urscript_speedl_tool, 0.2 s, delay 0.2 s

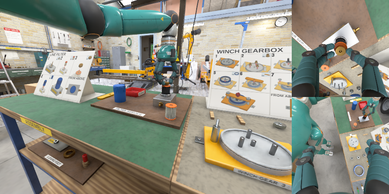R 261 -262 9, -50 78 37, 59 -1 81, 126, tips 0 -75 146, 12 74 147, -12 74 147. L 92 84 508, 0 100 0, 90 0 43, 28, tips 0 23 145, 12 -22 146, -12 -22 147. Base. Head 46 17. Camera 205, 0 30 95, 100 0 0

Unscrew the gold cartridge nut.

speedl(in_tool([0.000, 0.000, 0.000, 0.00, 0.00, 0.00]), a=5) # right
rq_move(0) # right
set_thumb([0.000, 0.000, 0.000]) # right
set_index([0.000, 0.000, 0.000]) # right
set_middle([0.000, 0.000, 0.000]) # right
speedl(in_tool([0.000, 0.001, -0.002, 0.00, -0.02, 2.26]), a=5) # left
rq_move(198) # left
set_thumb([0.000, 0.000, 0.000]) # left
set_index([0.000, 0.000, 0.000]) # left
set_middle([0.000, 0.000, 0.000]) # left
set_base([0.000, 0.000, 0.00])
set_head([0.00, 0.00])
